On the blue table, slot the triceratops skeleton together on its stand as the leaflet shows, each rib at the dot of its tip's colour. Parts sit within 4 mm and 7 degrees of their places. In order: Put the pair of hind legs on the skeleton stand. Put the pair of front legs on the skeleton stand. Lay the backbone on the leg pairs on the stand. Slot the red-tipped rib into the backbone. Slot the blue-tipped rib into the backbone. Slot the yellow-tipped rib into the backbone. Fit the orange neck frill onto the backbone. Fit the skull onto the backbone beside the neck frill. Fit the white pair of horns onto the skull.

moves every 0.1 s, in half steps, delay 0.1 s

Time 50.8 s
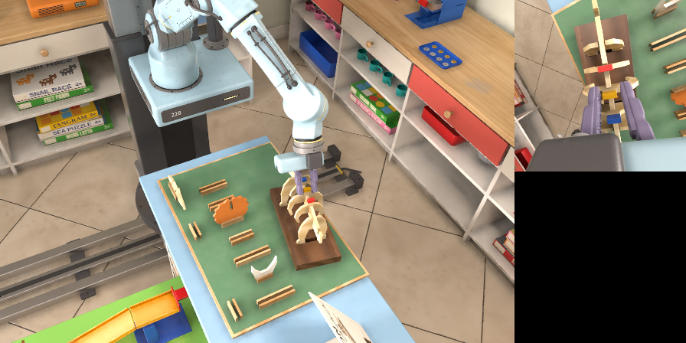C546 R533714437510589457403499476023e475624502

R475482503502470501500
R467498503503464502500
R466504504502462504500
R468508506501462503500
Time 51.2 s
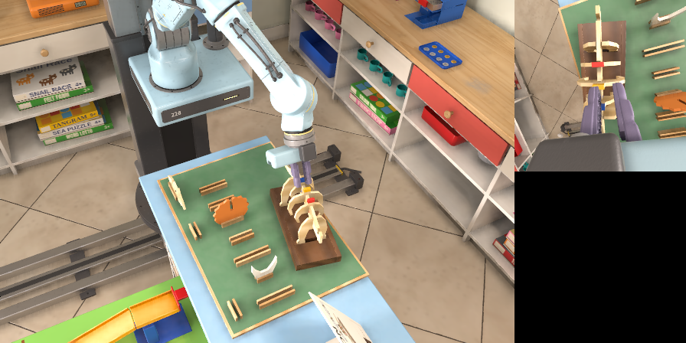C546 R528709437517590460409499458015e465620502

R468510506502462501500
R465510503502462501500
R467510503502462501500
R466510504502462501500
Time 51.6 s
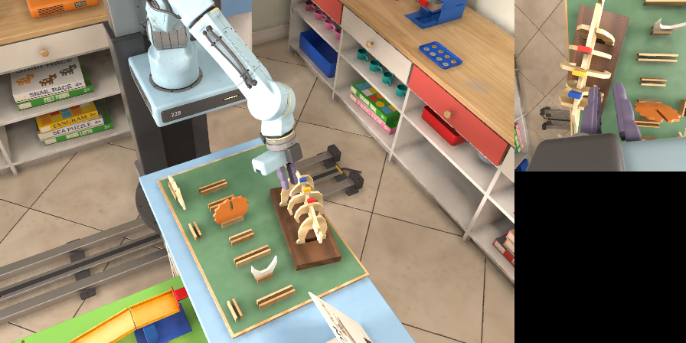C546 R521711438526591467425498434015e453621497

R466508504501464503500e434522474
R465510506501462503500e434526474
R465510506503462502500
R466510504503462502500
